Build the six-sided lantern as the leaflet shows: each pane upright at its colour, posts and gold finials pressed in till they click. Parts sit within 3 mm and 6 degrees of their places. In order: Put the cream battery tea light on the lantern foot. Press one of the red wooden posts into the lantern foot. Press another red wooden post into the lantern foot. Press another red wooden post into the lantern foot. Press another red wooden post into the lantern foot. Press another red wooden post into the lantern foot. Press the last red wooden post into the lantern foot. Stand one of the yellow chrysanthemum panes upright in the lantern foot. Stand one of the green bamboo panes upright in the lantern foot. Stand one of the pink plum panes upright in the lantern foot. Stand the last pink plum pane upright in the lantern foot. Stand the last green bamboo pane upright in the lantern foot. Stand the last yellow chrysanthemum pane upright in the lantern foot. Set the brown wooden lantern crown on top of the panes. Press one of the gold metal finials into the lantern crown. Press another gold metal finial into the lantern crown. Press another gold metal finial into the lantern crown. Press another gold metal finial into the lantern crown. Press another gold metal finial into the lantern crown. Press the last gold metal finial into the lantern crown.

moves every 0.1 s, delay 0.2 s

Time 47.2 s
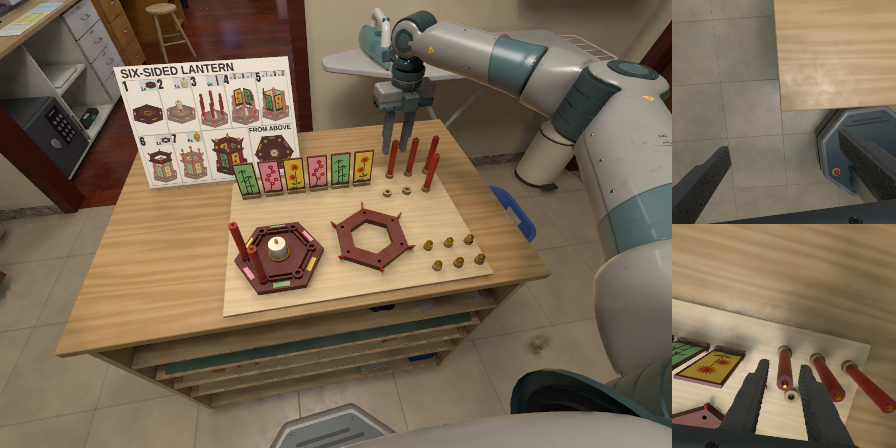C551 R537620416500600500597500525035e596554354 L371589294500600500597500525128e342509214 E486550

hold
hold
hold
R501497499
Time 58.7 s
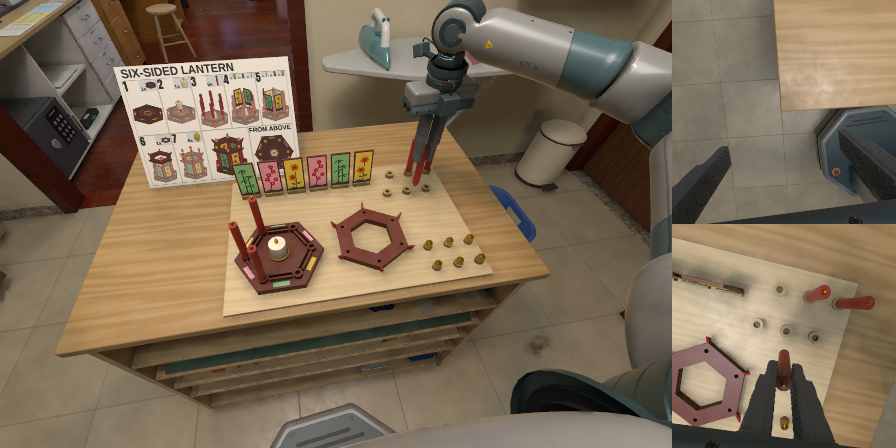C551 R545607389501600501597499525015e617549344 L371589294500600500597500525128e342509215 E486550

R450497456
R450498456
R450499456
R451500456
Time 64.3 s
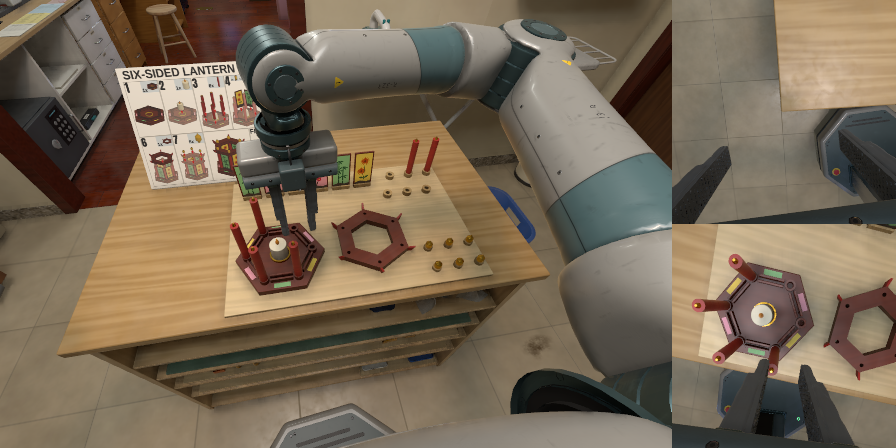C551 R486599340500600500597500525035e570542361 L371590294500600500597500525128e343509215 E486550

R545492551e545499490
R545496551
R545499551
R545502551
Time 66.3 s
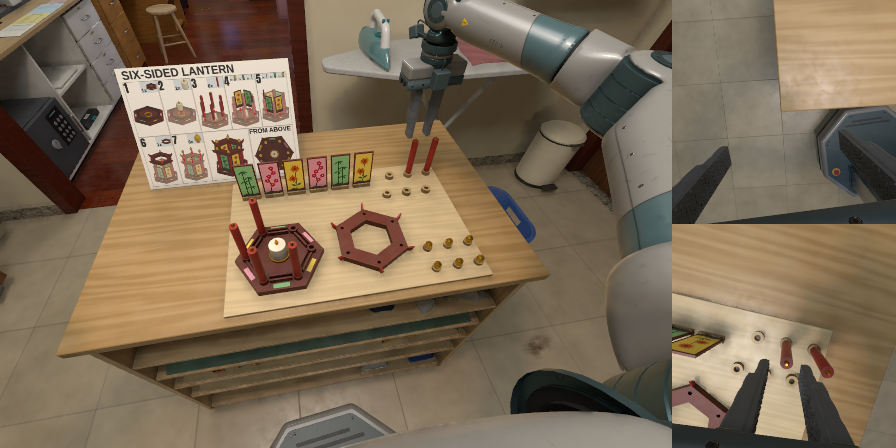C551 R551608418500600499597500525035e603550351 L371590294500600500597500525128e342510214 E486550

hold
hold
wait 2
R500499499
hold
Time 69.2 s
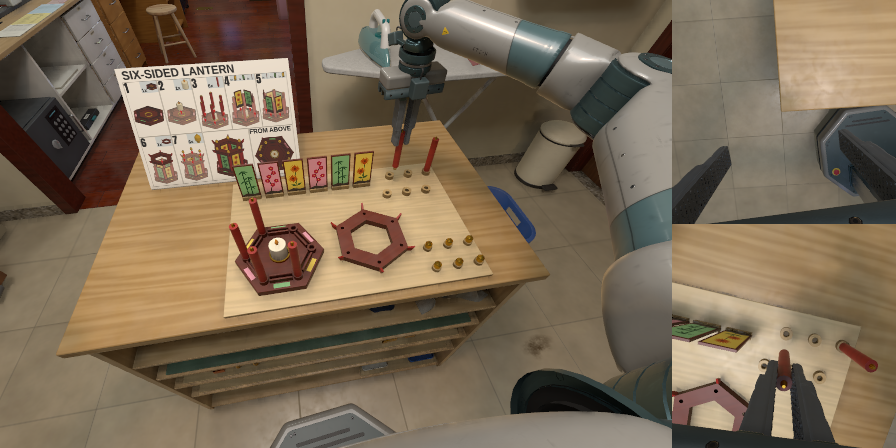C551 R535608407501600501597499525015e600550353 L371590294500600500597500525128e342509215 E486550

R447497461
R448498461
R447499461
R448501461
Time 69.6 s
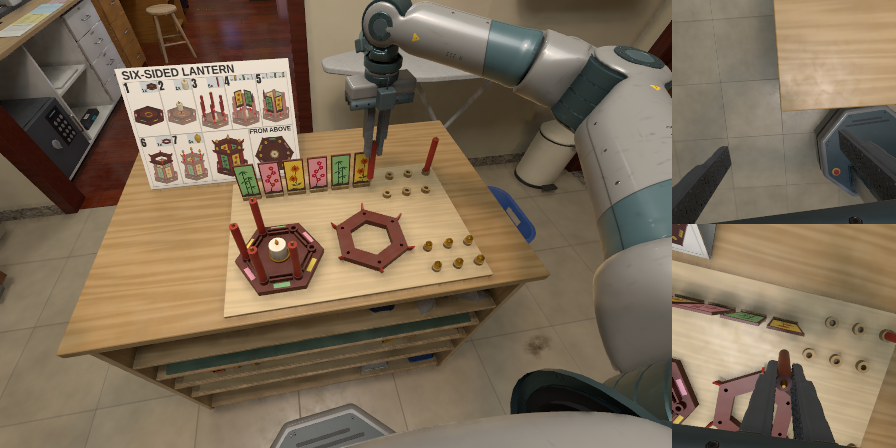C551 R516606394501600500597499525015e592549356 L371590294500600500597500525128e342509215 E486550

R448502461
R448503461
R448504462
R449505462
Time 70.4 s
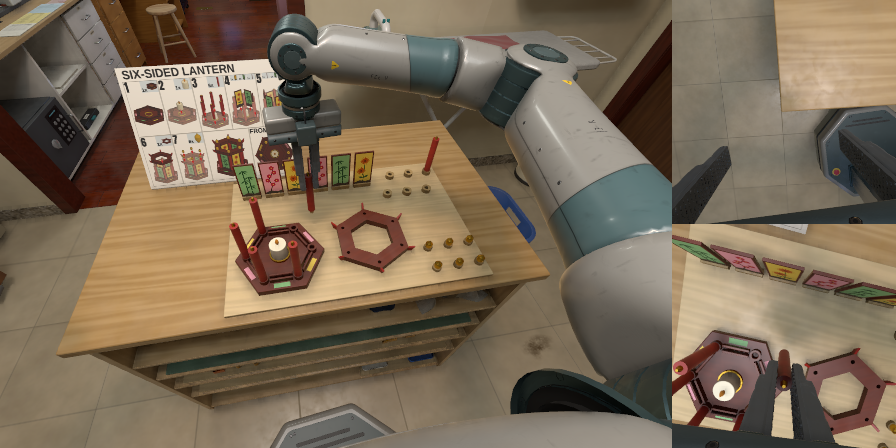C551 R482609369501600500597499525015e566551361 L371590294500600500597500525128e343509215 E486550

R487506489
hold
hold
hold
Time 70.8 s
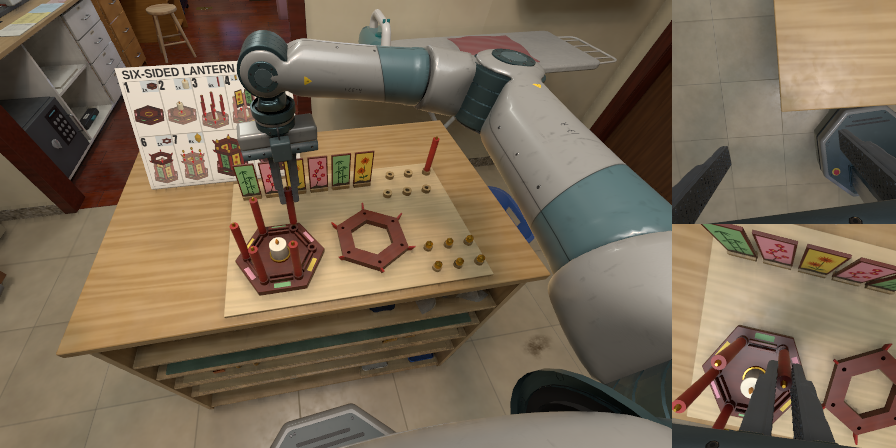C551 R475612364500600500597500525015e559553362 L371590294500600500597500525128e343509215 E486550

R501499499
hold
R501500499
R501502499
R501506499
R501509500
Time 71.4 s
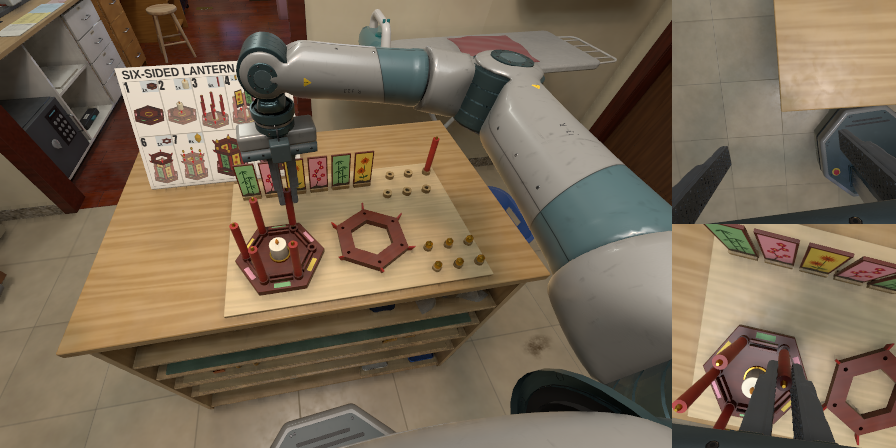C551 R475612364500600500597500525015e559553362 L371590294500600500597500525128e343509215 E486550

R501512500
R501513500
R501511499
hold
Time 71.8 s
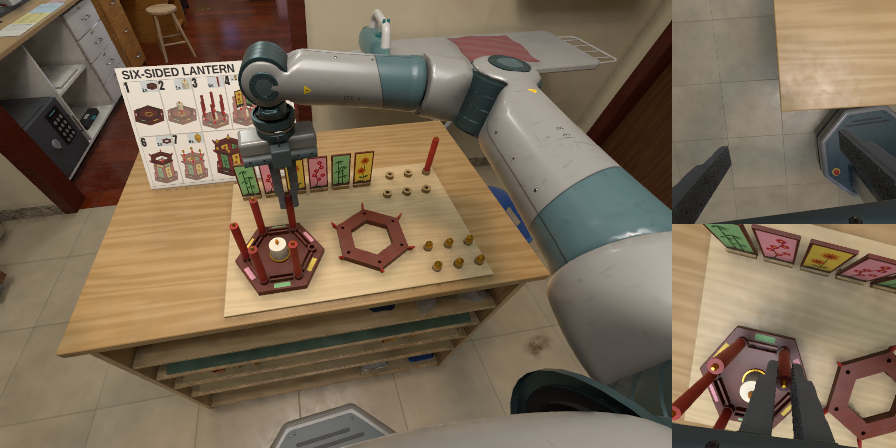C551 R475616364500600500597500525015e559555362 L371590294500600500597500525128e343509215 E486550

R501503499
R500499499
R500497499
hold
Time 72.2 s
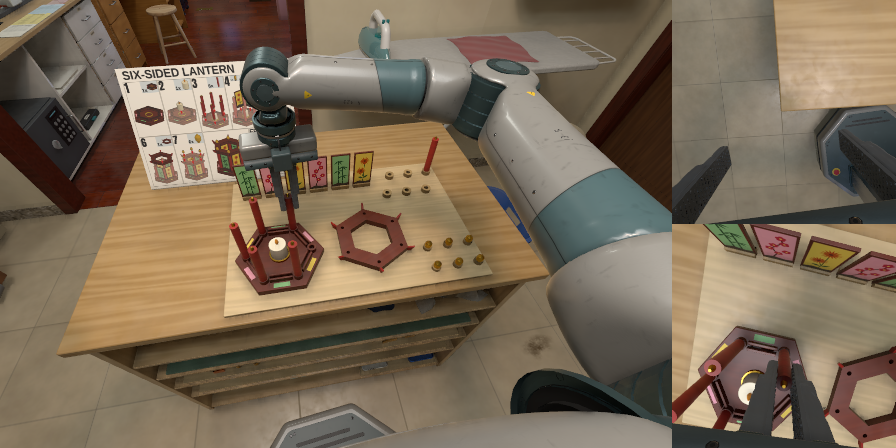C551 R475616364500600500597500525015e559556362 L371590294500600500597500525128e342509215 E486550

hold
R501496499
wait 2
R501497499500500500520
hold
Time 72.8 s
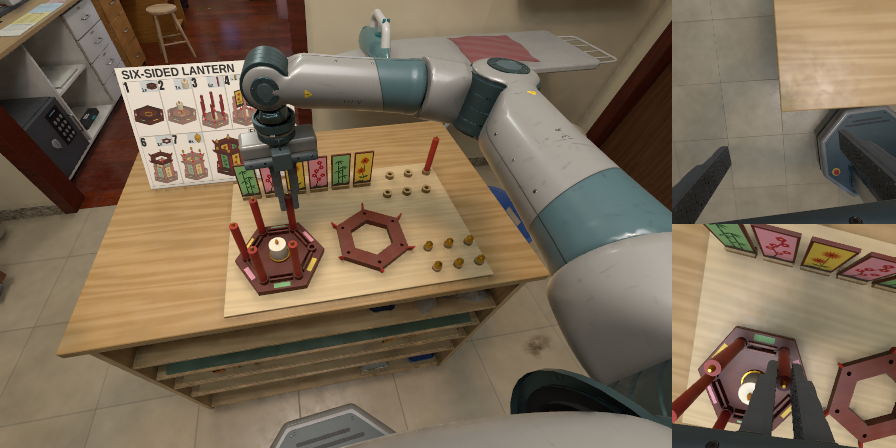C551 R475616364500600500597500525015e559555362 L371590294500600500597500525128e343509214 E486550

hold
hold
R501491499
R501476500
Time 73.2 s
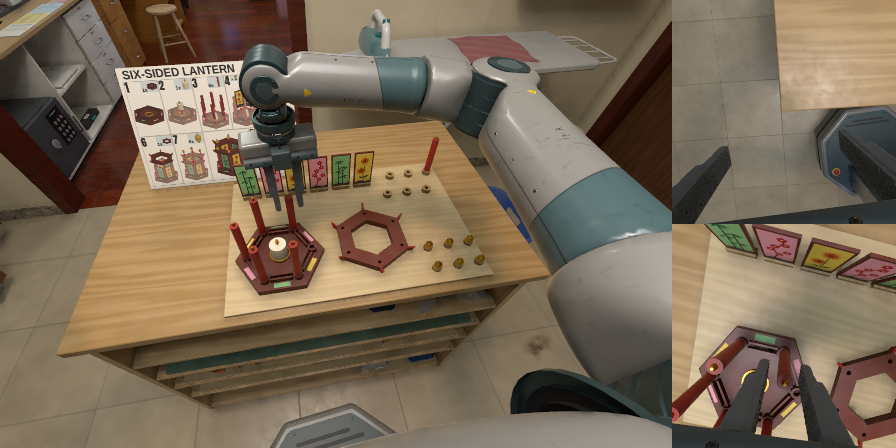C551 R475616364500600500597500525035e559555362 L371590294500600500597500525128e343509215 E486550

R506461502
R514453507
R527456514e521472498
R539462523
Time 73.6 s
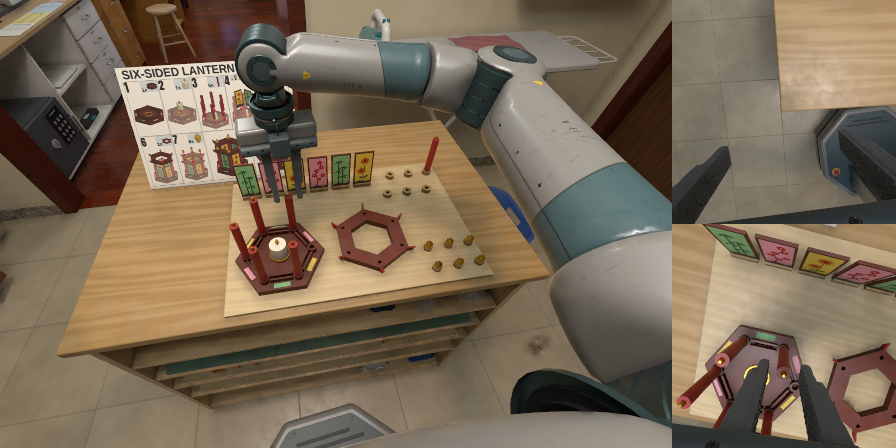C551 R476606365500600500597500525035e560549362 L371590294500600500597500525128e343509215 E486550

R549472529500501500500
R554481532
R556489533
R557494534
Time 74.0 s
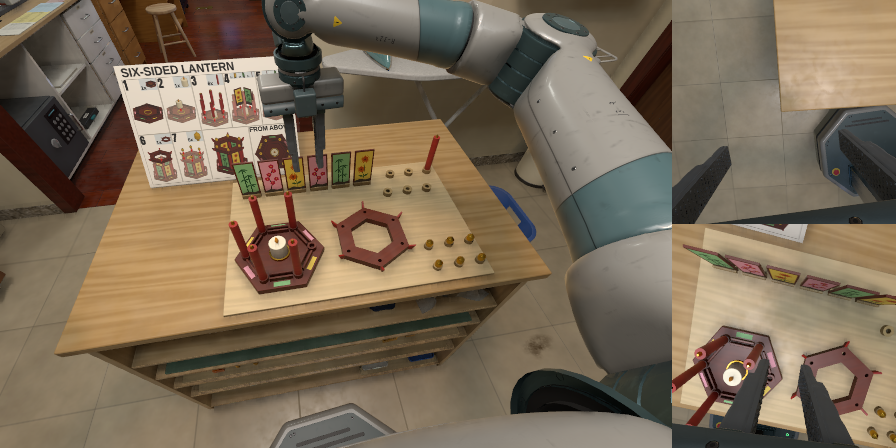C551 R488594372500600500597500525035e569542361 L371588294500600500597500525128e343509215 E486550

R557497534
R557501534
R557503534
R557506535
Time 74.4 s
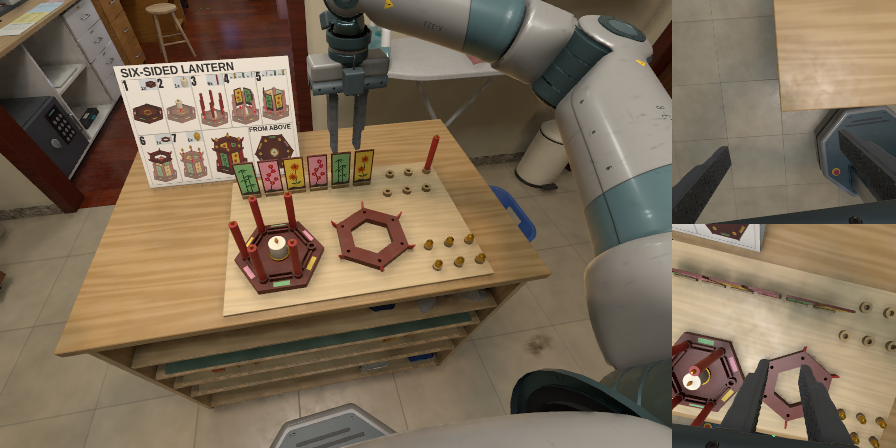C551 R507592384500600500597500525035e584542358 L371588294500600500597500525128e343509214 E486550

R557507534
R557509534e528502489
R557510534
R556511534
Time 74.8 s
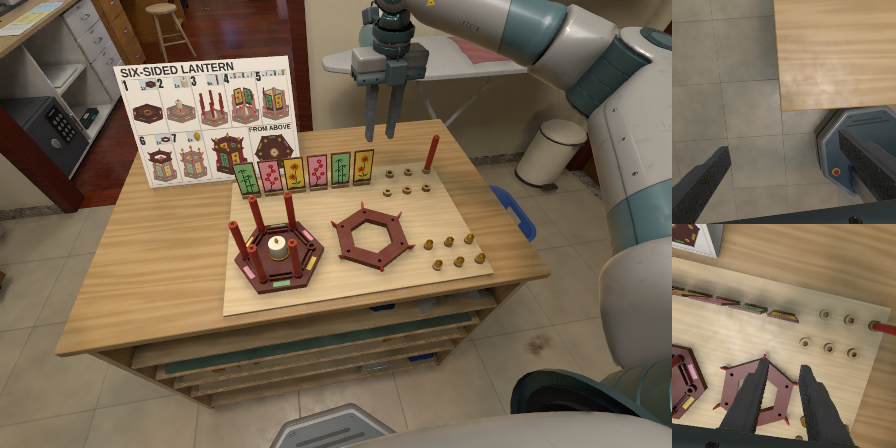C551 R528595397500600499597500525035e599545353 L371589294500600500597500525128e342509214 E486550

R556513533
R555514533
R554515532
R551516531
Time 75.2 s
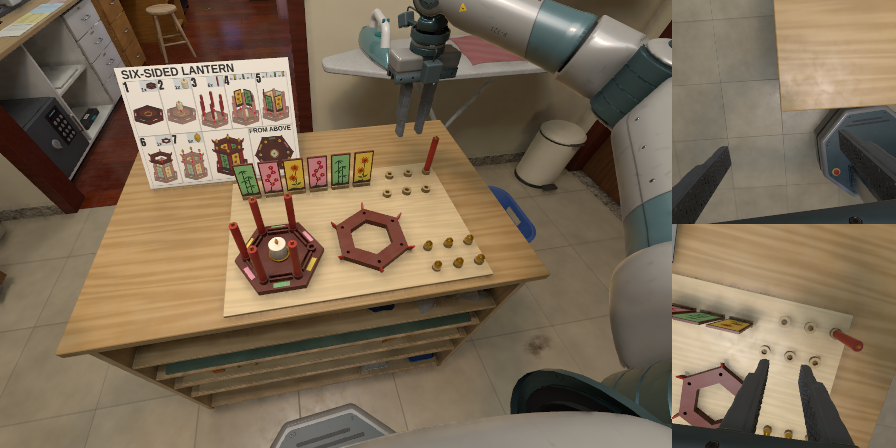C551 R547600409500600499597500525035e606547350 L371589294500600500597500525128e342509215 E486550

R544516526
R534515520
R522512512
R512507506
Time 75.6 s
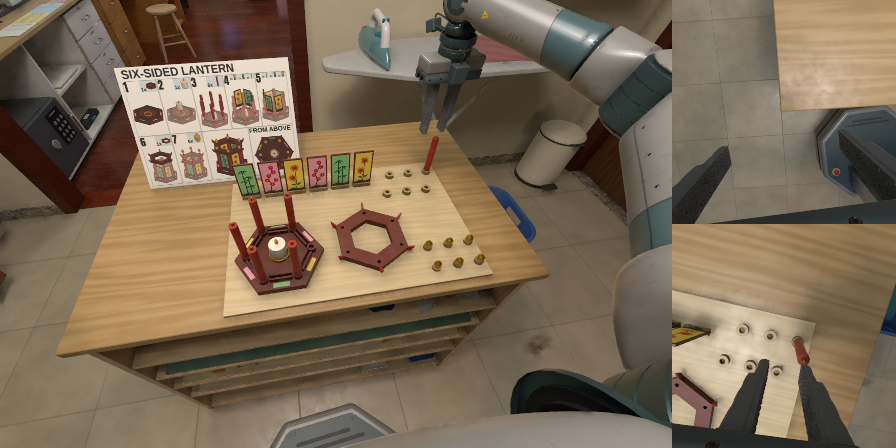C551 R561605418500600499597501525035e608548349 L371589294500600500597500525128e342509214 E486550

hold
R501499500
hold
hold
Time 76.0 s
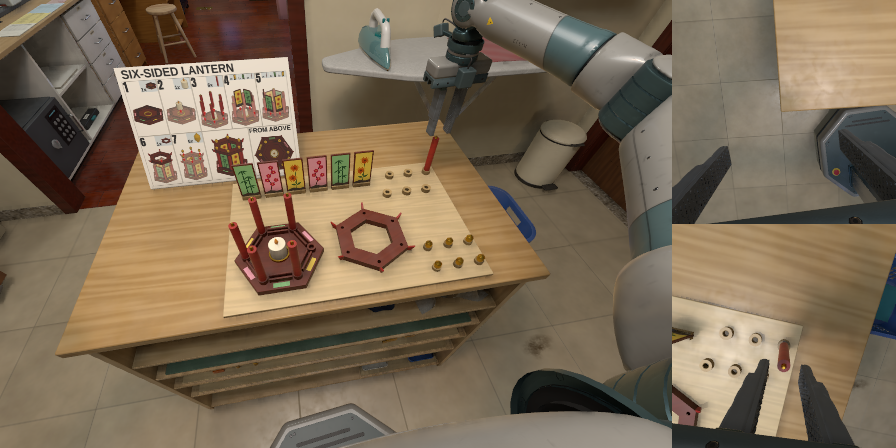C551 R565608421500600500597500525035e609550348 L371589294500600500597500525128e342509214 E486550

hold
R500513499
R500526499
R500535499
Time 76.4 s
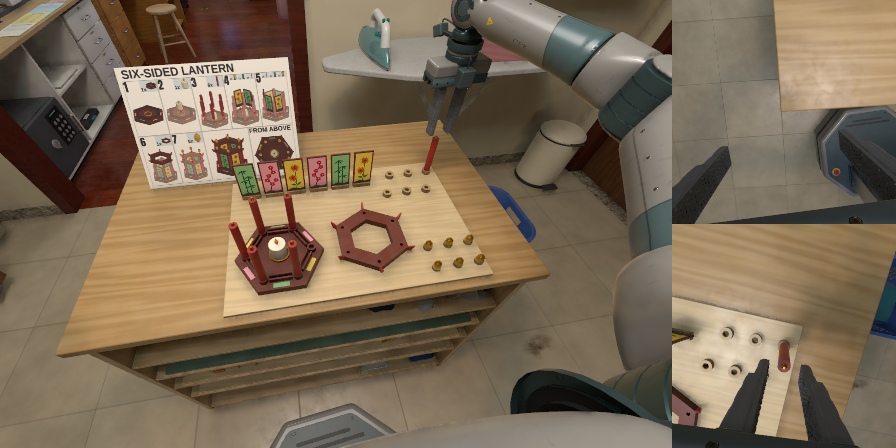C551 R565608421500600500597500525035e609550348 L371589294500600500597500525128e342509215 E486550

R500532500
R501521499
hold
hold
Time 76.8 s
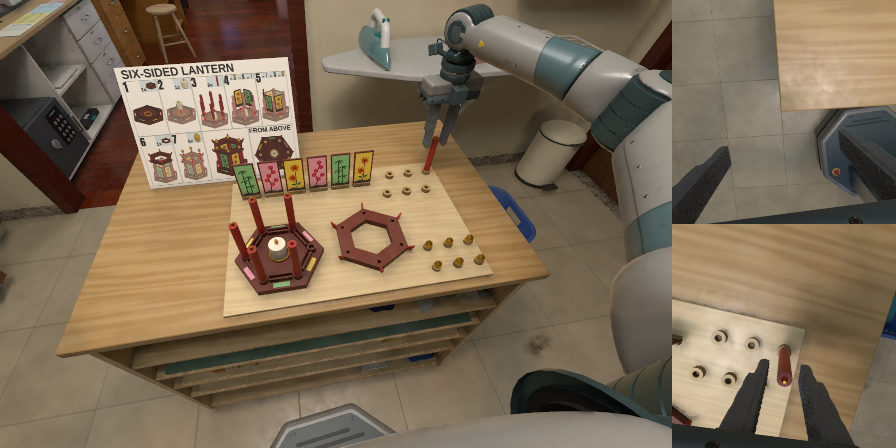C551 R565619421500600500597500525035e609555348 L371589294500600500597500525128e342509214 E486550

R500499499500500500464
hold
hold
hold
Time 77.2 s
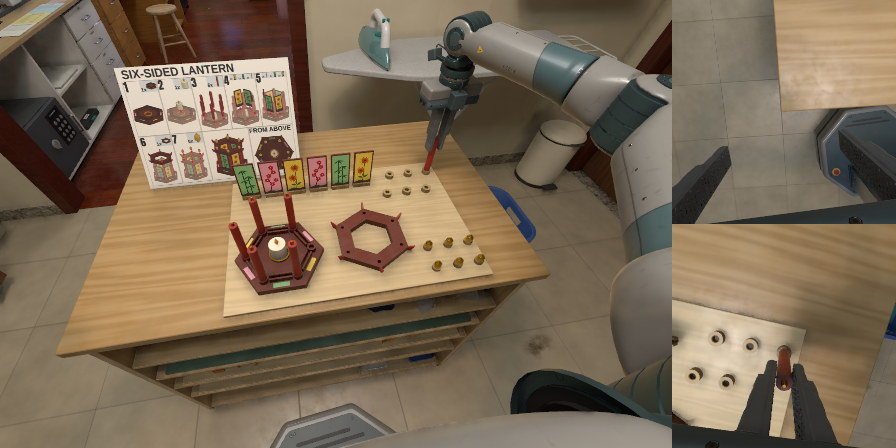C551 R565620421500600500597500525016e609556348 L371589294500600500597500525128e342509215 E486550

R500497499
R500487499
R499475498
R492469491
R482471482
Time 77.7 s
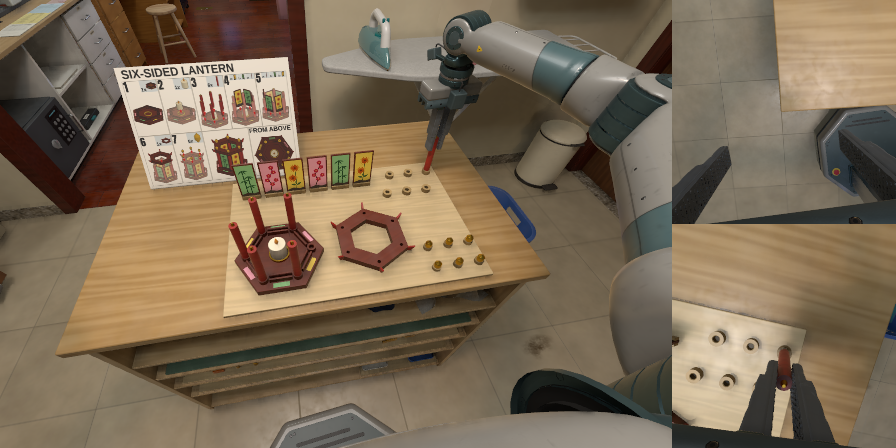C551 R565618421500600500597500525015e609554348 L371589294500600500597500525128e342509214 E486550

R468477469
R457482461
R450488454
R448492452e494497504
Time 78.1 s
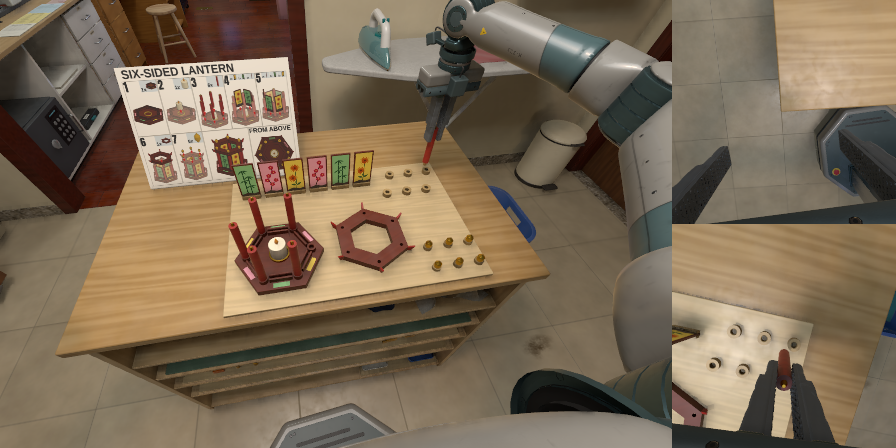C551 R558609414500600501597499524015e610551348 L371589294500600500597500525128e342509215 E486550

R447495451
R447496451
R447498450
R447499450
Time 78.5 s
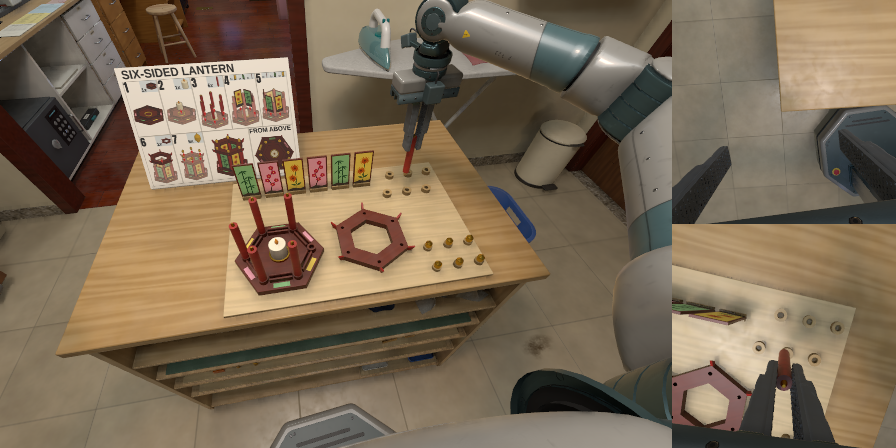C551 R540607399501600501597499525015e608550349 L371590294500600500597500525128e342509215 E486550

R447500450
R447501451
R447502451
R447503451e462499515
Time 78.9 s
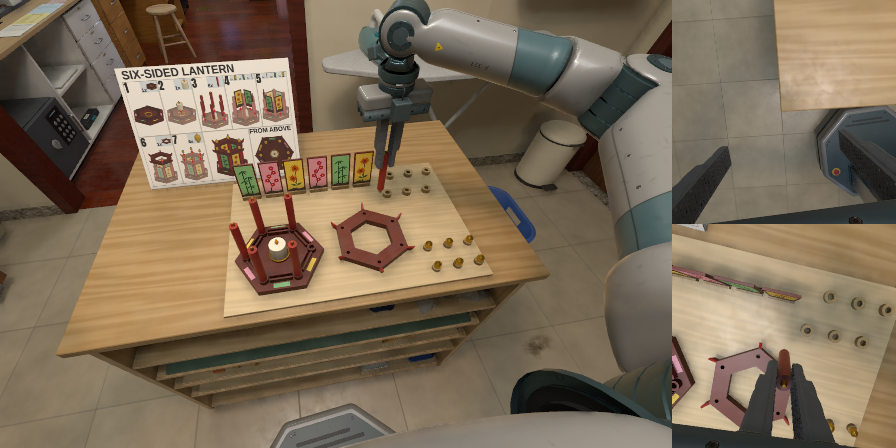C551 R524606384501600501597499525015e602551352 L371590294500600500597500525128e342509215 E486550

R448504451500500501500e457499514
R449504452
R450506453
R454507457
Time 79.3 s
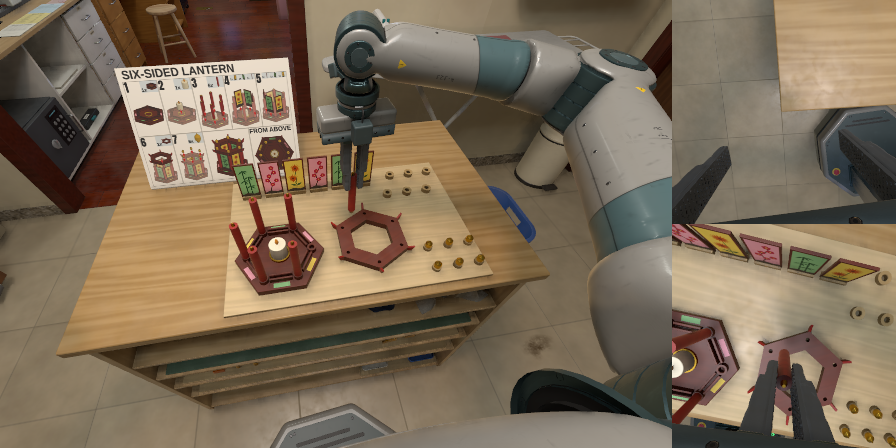C551 R506607368501600501597499524015e589550357 L371590294500600500597500525128e342509215 E486550

R463509465
R474509474
R486506485
hold
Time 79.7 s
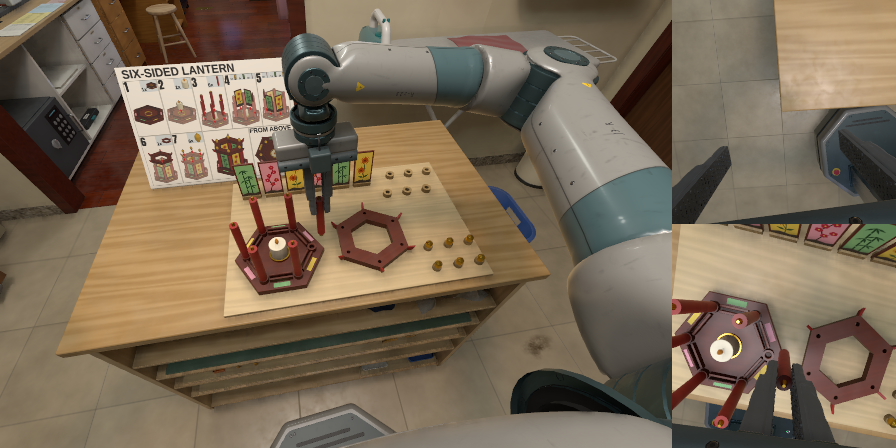C551 R489610352500600501597499524015e572552361 L371589294500600500597500525128e343509215 E486550

hold
hold
hold
R500502499
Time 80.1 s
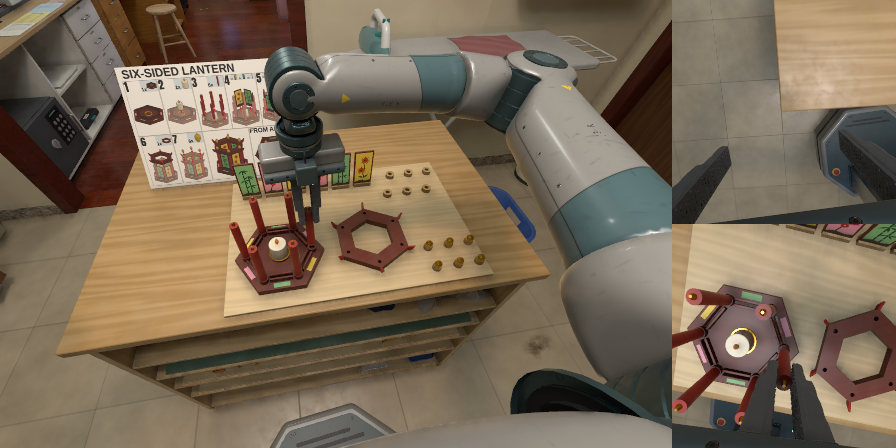C551 R486611350500600500597500524015e570553361 L371589294500600500597500525128e343509215 E486550

R501505499
R501509499
R501511499
R501513499
R501513499
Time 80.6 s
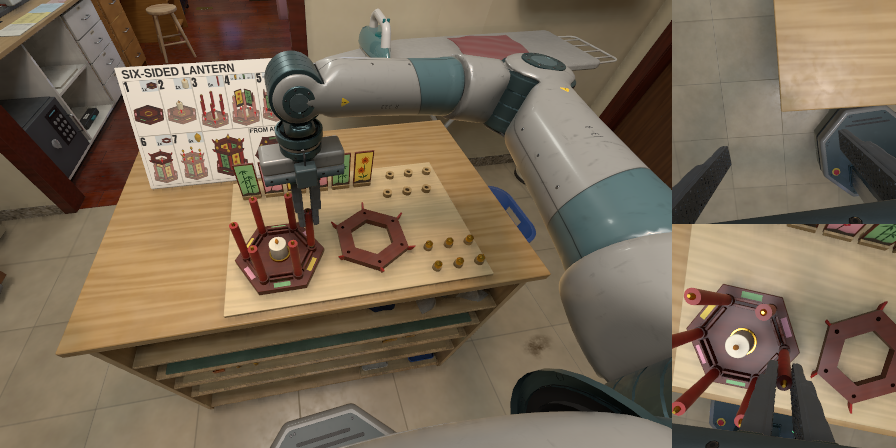C551 R486614350500600500597500524015e570554361 L371589294500600500597500525128e343509215 E486550

R501509499
R501505499
R501502499
R501498499
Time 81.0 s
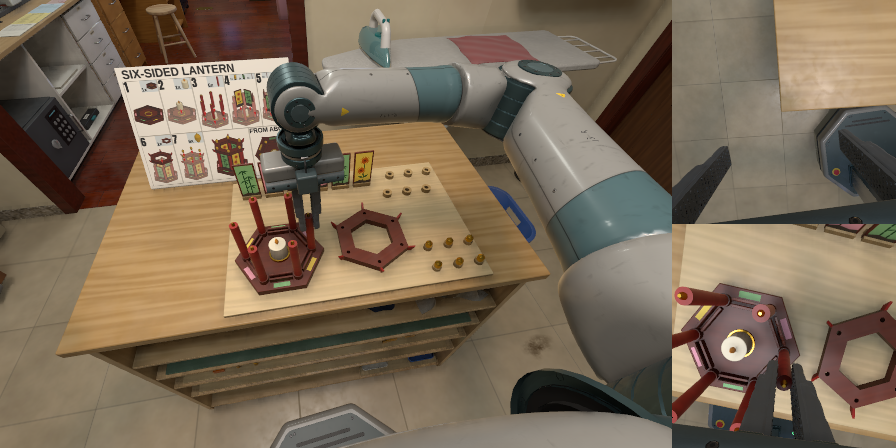C551 R486616350500600501597500525015e570556361 L371589294500600500597500525128e342509215 E486550

R501497499
hold
hold
hold
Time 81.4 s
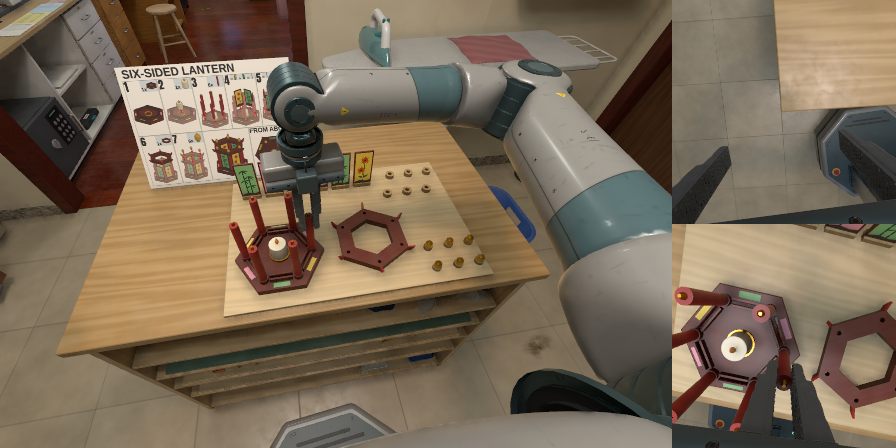C551 R486616350500600500597500525015e570556361 L371589294500600500597500525128e343509215 E486550

hold
hold
R501497499500500500520
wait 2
R501500499
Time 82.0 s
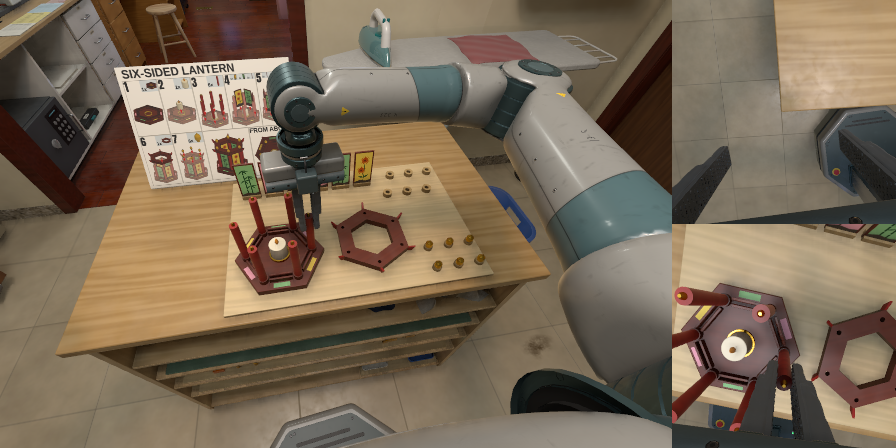C551 R486616350500600500597500524034e570555361 L371589294500600500597500525128e343509214 E486550

R501494499
R501482499
R501471501500504500500
R500467503500512500500
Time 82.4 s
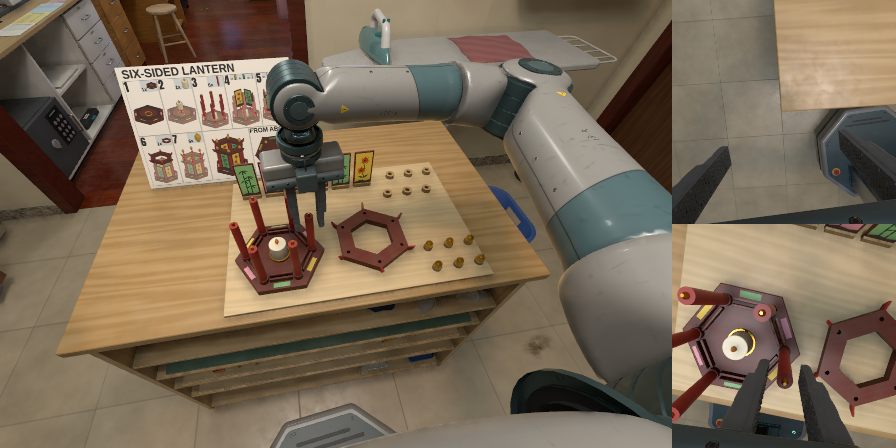C551 R486614350500600500597500524035e570554361 L371589294500600500597500525128e343509215 E486550

R499470507500518500500
R497475512500522500500
R496480518500523500500
R495485522500524500500
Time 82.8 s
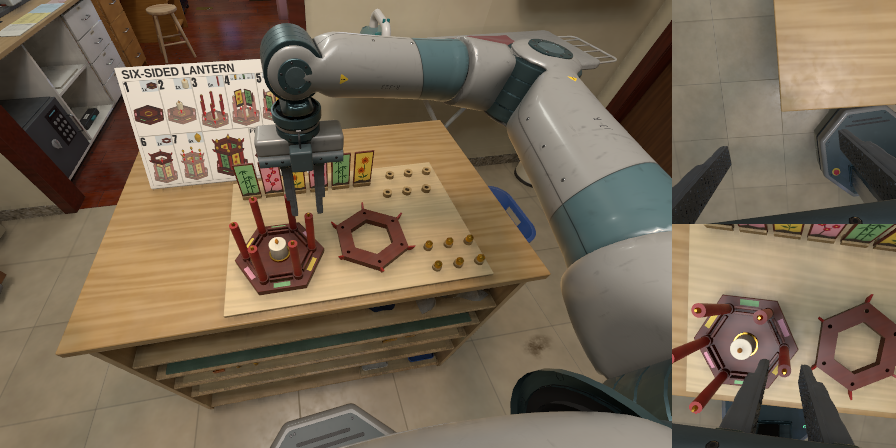C551 R486603352500600500600500508035e569548361 L371589294500600500597500525128e343509215 E486550

R495488526500524500488
R494492527500523501500
R494495528501523501500
R494498527501523500500
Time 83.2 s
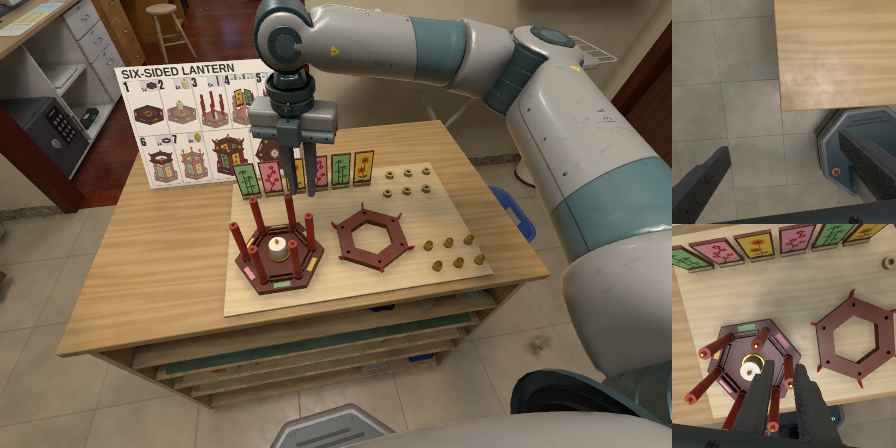C551 R483599360500600500598500479023e567545361 L371589294500600500597500525128e343509215 E486550

R494500528501523500500
R493501527501523500500
R493502528501523501500
R494503527501523500500
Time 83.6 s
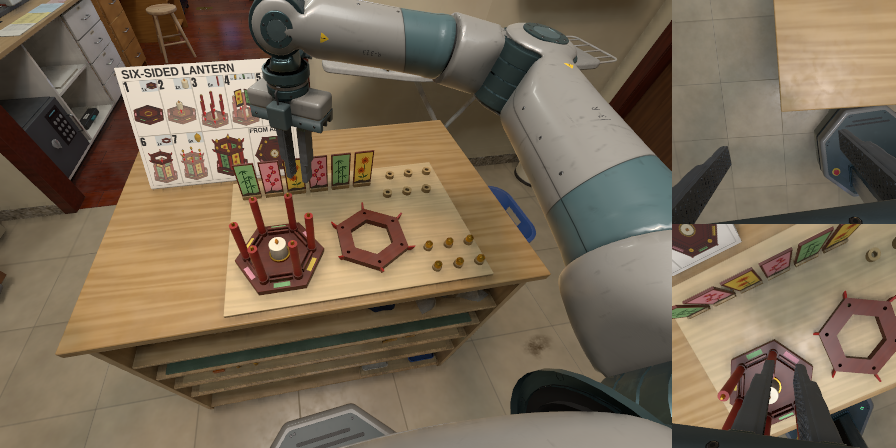C551 R481599370500600500589500454023e564545361 L371589294500600500597500525128e343509215 E486550

R494504528500524500500
R494505527500524500500
R494506527501523501500
R494507527501523501500
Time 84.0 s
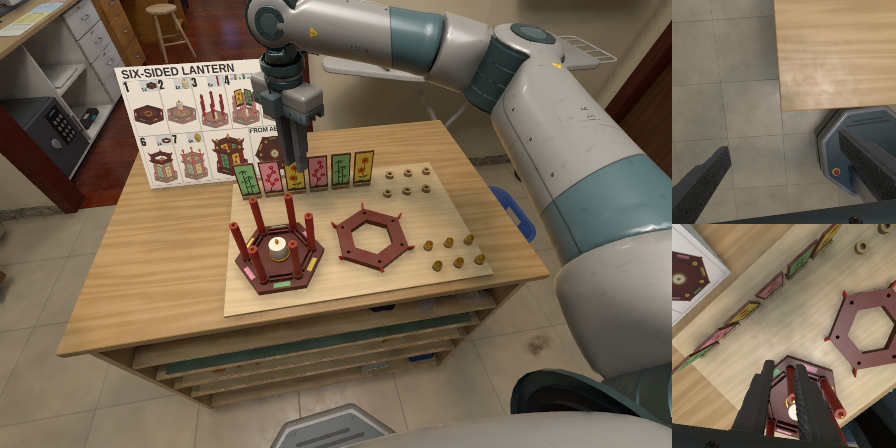C551 R478601380501600499572499431023e560545362 L371589294500600500597500525128e343509215 E486550

R494507526501523500500
R494508526501523500500
R494509526501523500500
R494511526501523501500
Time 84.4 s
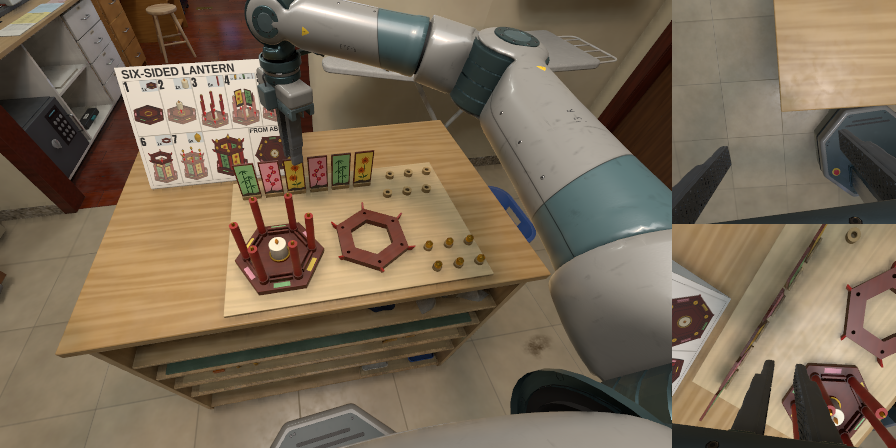C551 R476603389500600499551499414023e556546362 L371589294500600500597500525128e343509215 E486550

R495512524501523501500
R496513521501522500500
R497511515501517500500
R498507509501510500500
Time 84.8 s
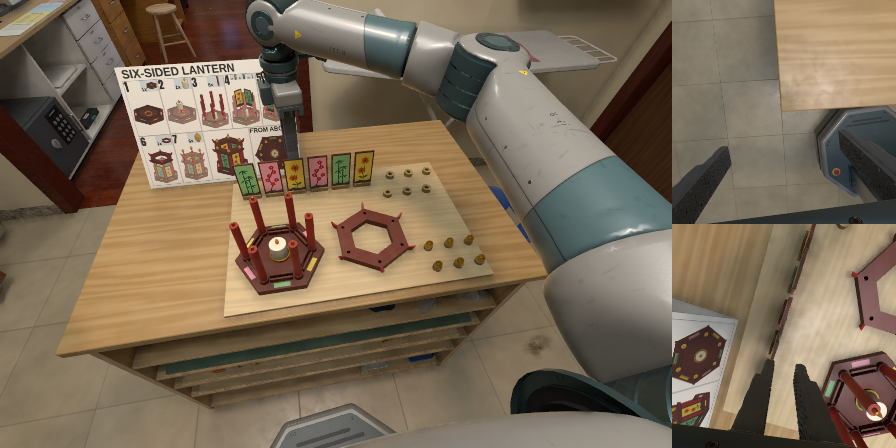C551 R474607396500600500529500404023e552548362 L371589294500600500597500525128e343509214 E486550

hold
hold
hold
hold
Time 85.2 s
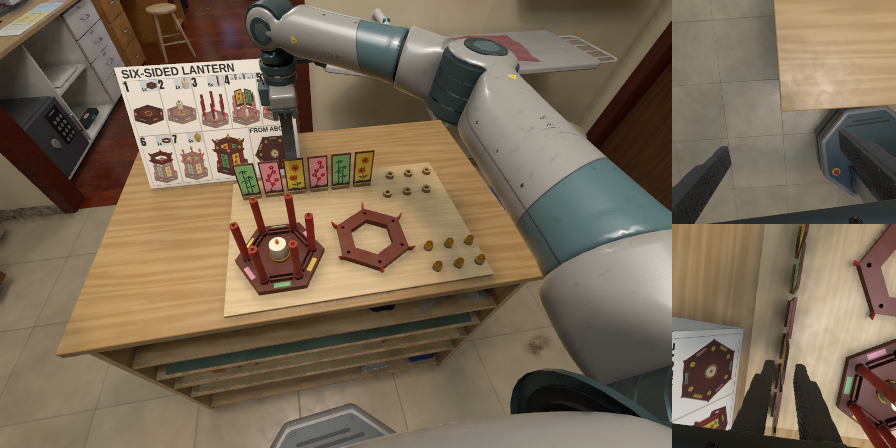C551 R473610400500600500517500401023e549549361 L371589294500600500597500525128e343509214 E486550

hold
R502499499
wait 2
R503512498
R503525498
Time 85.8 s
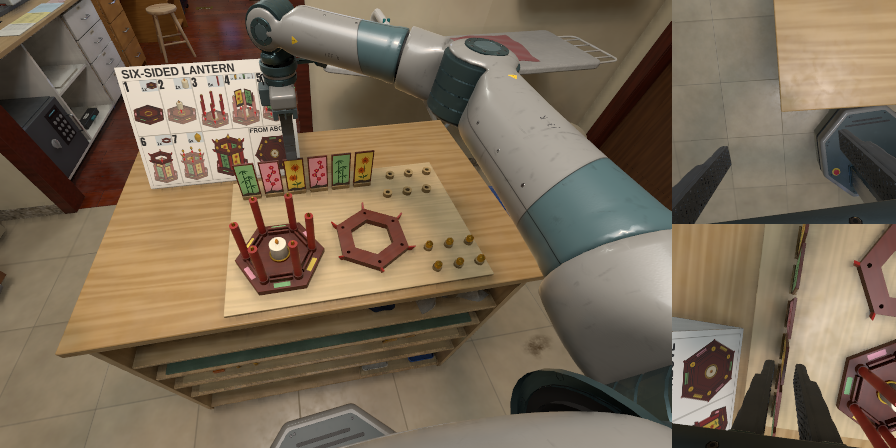C551 R473610400500600500517500402023e549549361 L371589294500600500597500525128e343509214 E486550

R503533498
R502530499
R501519499
R501509499
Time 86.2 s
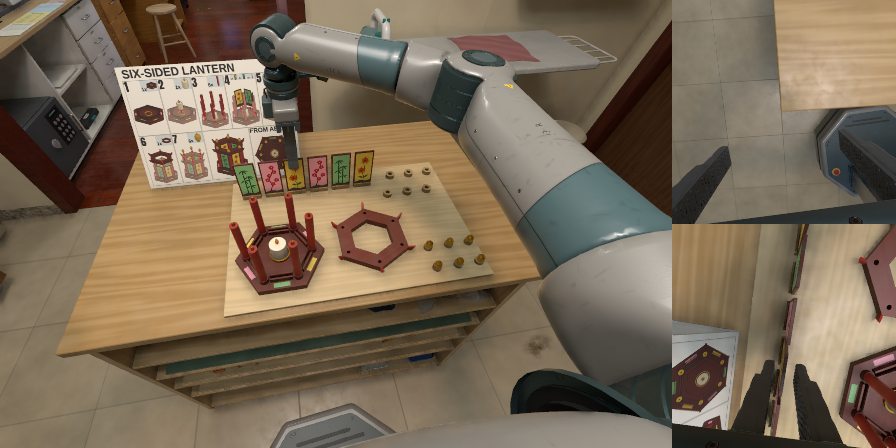C551 R473617400500600500517500402023e550553361 L371589294500600500597500525128e343509214 E486550

hold
R501499499500500500476
hold
hold
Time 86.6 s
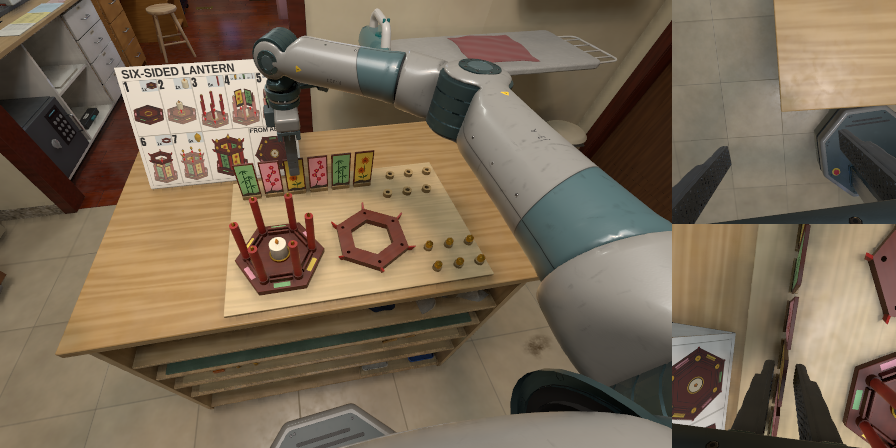C551 R473621399500600500517500402009e550556361 L371589294500600500597500525128e343509214 E486550

hold
R501497499
R501486499500497501500
R500473497500493501500
R497461493500487500500
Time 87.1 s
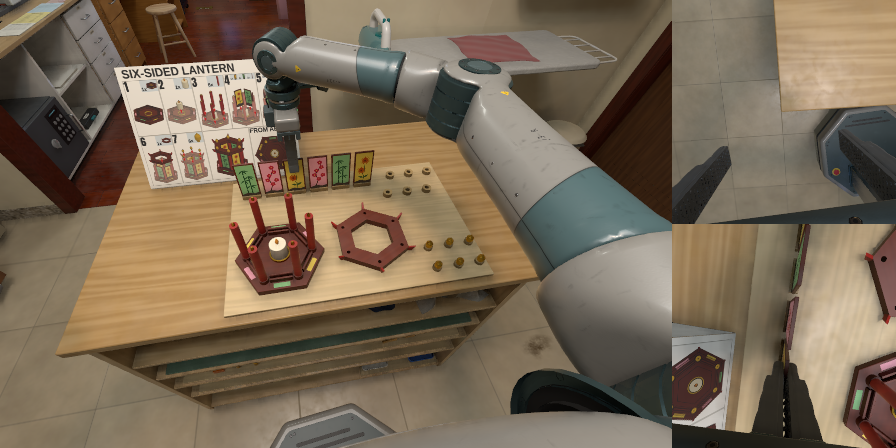C551 R473621399500600500517500402003e550555361 L371589294500600500597500525128e343509214 E486550

R492456488500482500500
R486460480500479500500
R480467474500478500500
R475477468500478500500
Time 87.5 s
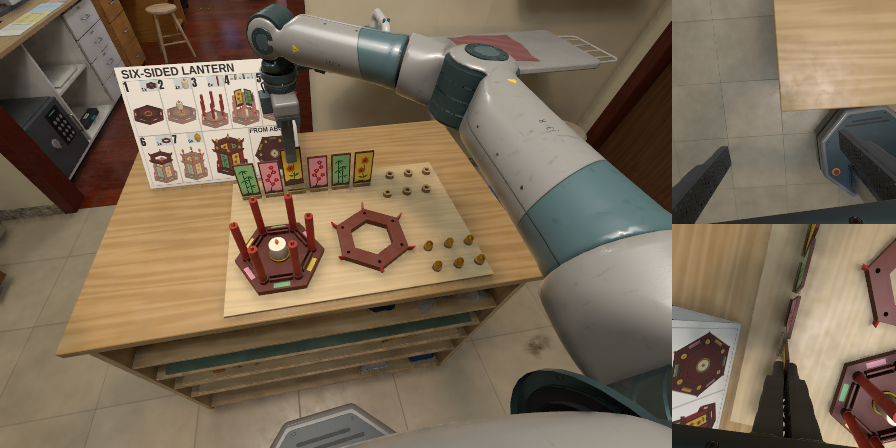C551 R471609397500600501532501405003e549548361 L371589294500600500597500525128e343509214 E486550

R472484465500478500500
R471492462499478500500
R471498460499478500500
R472503460499478500500
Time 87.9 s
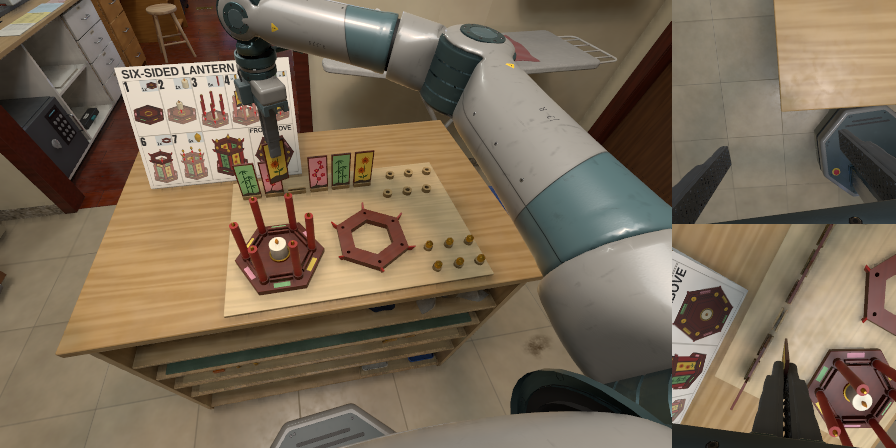C551 R464602388500600501553501415003e545545361 L371589294500600500597500525128e343509215 E486550

R473507460500478500500
R475510459500478500500
R477513459500478500500
R480516458500478500500
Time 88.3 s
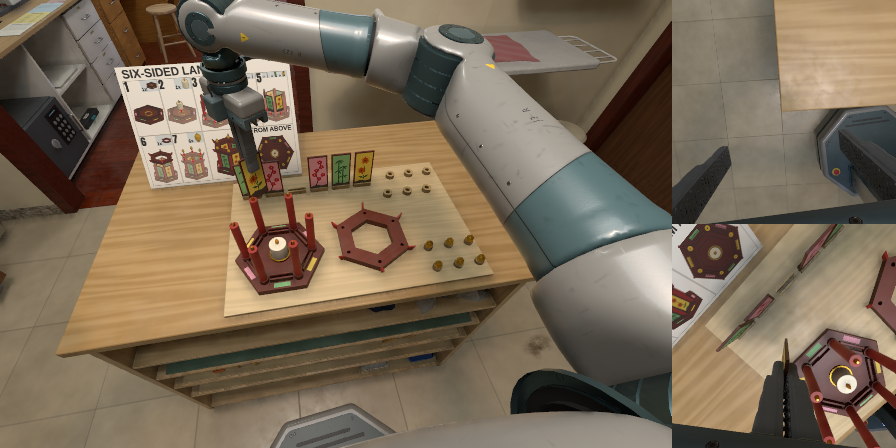C551 R453602374500600500575500434003e536545359 L371589294500600500597500525128e343509215 E486550

R485518460500479500500
R493517466499482500500
R502514474499485500500
R505508484
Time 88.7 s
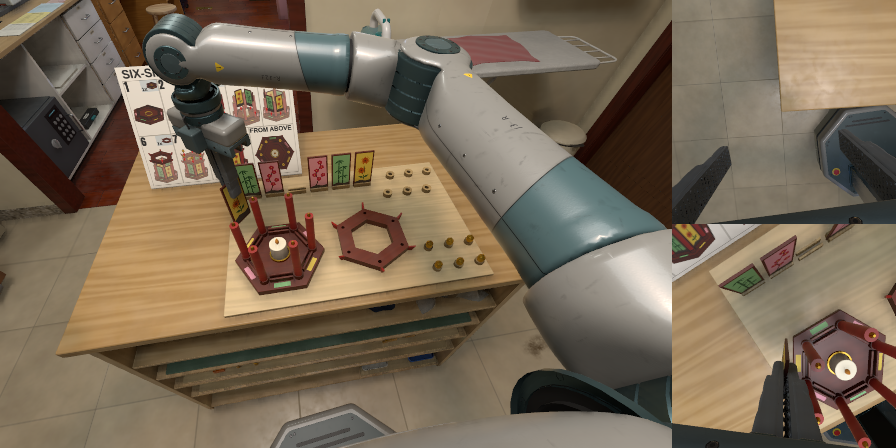C551 R446608360500600501590500456003e531549358 L371589294500600500597500525128e343509215 E486550

R505504492
R503500497500499500500
hold
hold
